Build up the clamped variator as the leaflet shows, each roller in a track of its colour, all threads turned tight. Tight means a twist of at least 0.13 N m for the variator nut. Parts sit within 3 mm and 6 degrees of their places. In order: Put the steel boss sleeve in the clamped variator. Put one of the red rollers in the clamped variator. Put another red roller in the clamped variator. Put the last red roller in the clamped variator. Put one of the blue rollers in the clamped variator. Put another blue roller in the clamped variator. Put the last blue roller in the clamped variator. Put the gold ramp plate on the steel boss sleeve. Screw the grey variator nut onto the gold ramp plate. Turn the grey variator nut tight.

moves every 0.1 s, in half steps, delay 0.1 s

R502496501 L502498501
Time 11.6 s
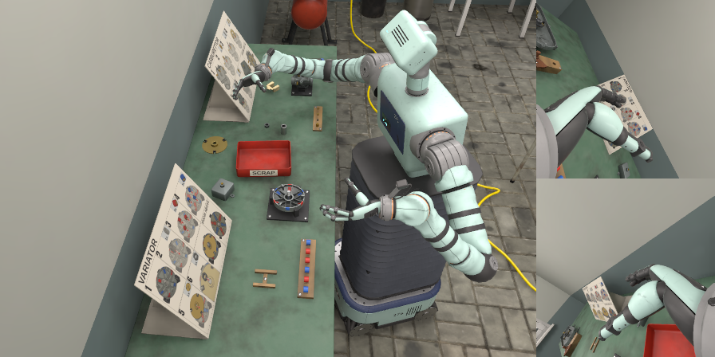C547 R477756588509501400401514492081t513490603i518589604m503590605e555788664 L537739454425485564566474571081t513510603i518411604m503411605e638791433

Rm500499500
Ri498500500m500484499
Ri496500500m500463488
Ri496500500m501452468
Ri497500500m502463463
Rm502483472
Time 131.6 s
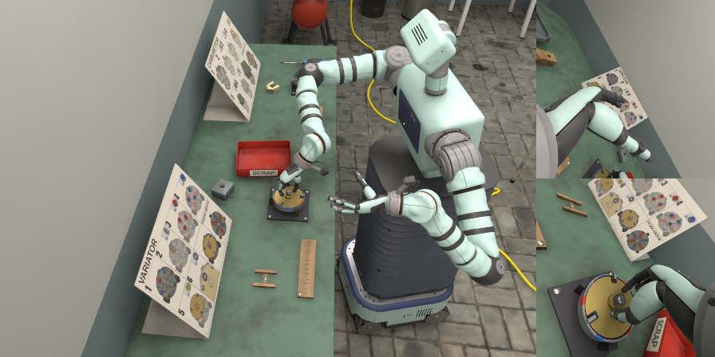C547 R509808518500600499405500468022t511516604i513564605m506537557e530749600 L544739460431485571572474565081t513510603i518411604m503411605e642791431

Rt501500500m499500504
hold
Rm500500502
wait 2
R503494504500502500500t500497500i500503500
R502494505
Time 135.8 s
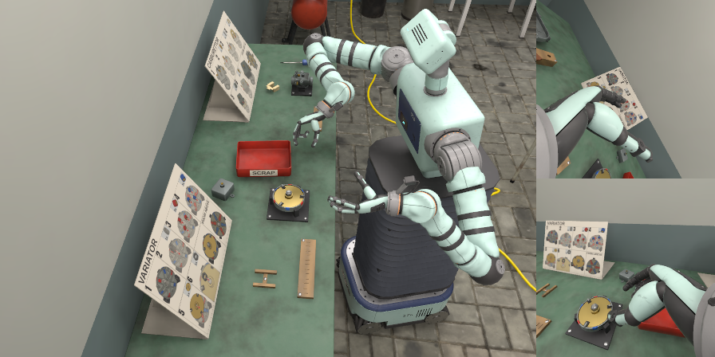C547 R523777544487571431402500518028t513512604i513567605m505537562e537746643 L544739460431485571572474565081t513510603i518411604m503411605e642791431

done
